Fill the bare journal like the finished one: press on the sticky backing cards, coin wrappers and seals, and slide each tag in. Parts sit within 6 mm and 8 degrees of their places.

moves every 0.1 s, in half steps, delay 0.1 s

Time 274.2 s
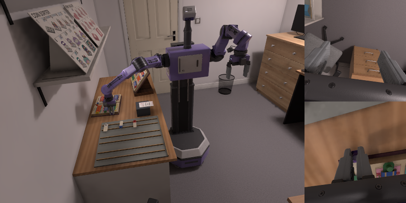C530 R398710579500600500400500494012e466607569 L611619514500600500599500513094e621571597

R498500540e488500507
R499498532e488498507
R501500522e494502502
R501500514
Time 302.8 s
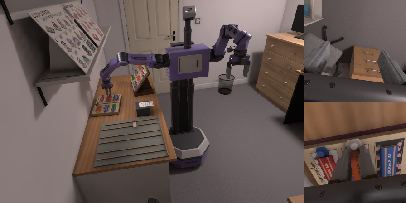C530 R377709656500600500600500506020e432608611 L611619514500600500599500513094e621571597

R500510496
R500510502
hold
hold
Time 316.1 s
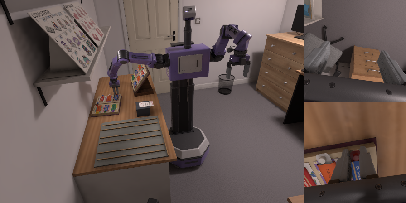C530 R393710663500600499600500506020e434604610 L611619514500600500599500513094e621571597

R504496450
R504500448
R502502462
R501508484
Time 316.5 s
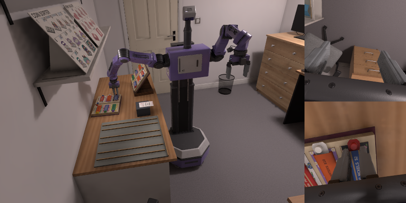C530 R394709655500600500600500507020e436600607 L611619514500600500599500513094e621571597

R500510496500500500500
R500510502
hold
hold
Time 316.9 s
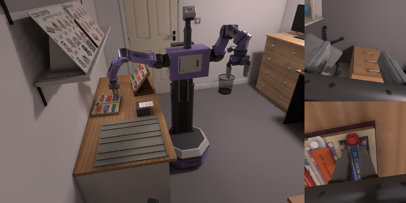C530 R394710654500600500600500507020e436601607 L612619514500600500599500513094e621571597

hold
hold
R500490500500500500540
R498472500500500500540
R488446505500500500540
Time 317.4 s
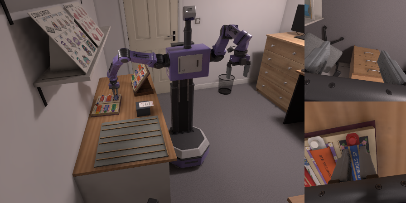C530 R394709654500600500600500507037e436600606 L611619514500600500599500513094e621571597

R476428509500500500528
R467406514
R459390514
R455380516
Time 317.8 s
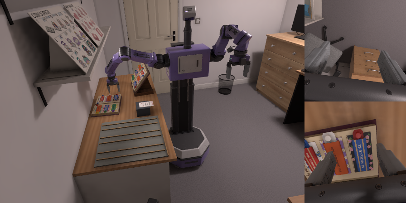C530 R389695656500600500600500507080e439595605 L611619514500600500599500513094e621571597

R455380516
R459388516e506482510
R463396514e505486512
R468412511
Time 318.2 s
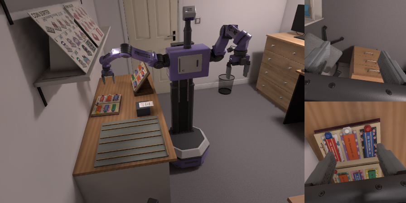C530 R381674659500600500600500507080e441591606 L611619514500600500599500513094e621572597

R472428509
R480448507
R486466505
R492482502
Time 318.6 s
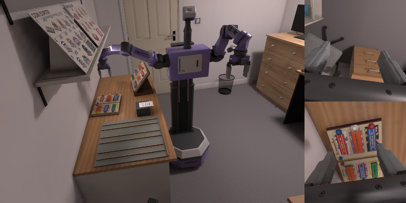C530 R377661660500600500600500507080e441589609 L611619514500600500599500513094e621572597

hold
hold
hold
hold
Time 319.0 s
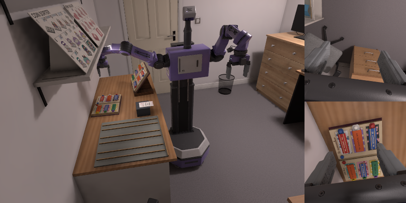C530 R376660660500600500600500507080e441589610 L611619514500600500599500513094e621572597

hold
hold
hold
hold
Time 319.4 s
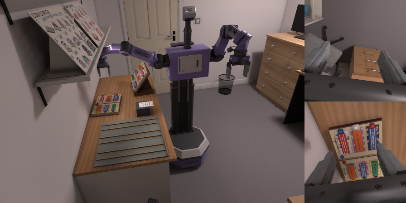C530 R376660660500600500600500507080e441589610 L611619514500600500599500513094e621572597

hold
hold
hold
hold
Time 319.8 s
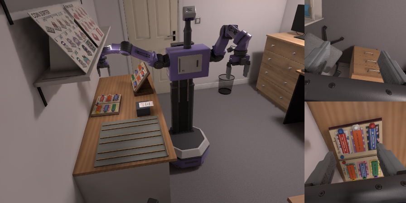C530 R376660660500600500600500507080e441589610 L611619514500600500599500513094e621572597

done
